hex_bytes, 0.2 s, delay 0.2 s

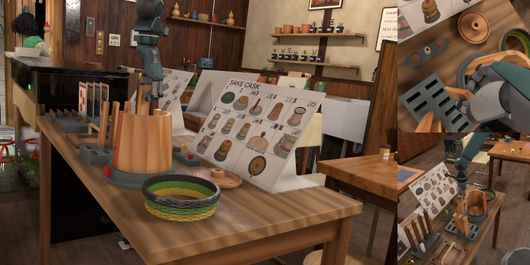R -158 110 1058, -42 80 43, 56 60 -57, 5, tips 19 54 118, 23 73 99, 5 75 104. Base. Camera 323, 2 20 98, 100 -9 0

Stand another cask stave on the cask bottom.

7F78A37948019EEA89FFF800800800800800800800800800800800800
